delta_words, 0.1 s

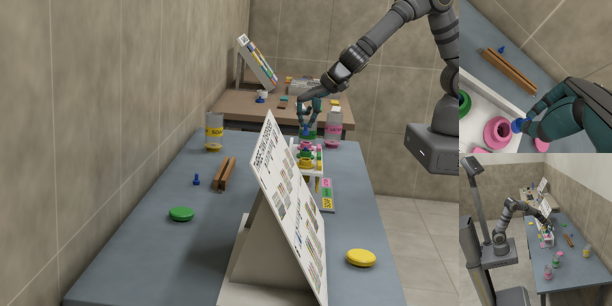R 235 365 1533, -1 100 0, -95 -1 32, 0, tips 13 30 105, 14 48 106, 6 36 58. Base. Camera 539, 2 29 96, 100 -6 0

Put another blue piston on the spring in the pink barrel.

R right 4 down 13 near 9 tipaway 0t501506498i501493498m500500500 B500500500
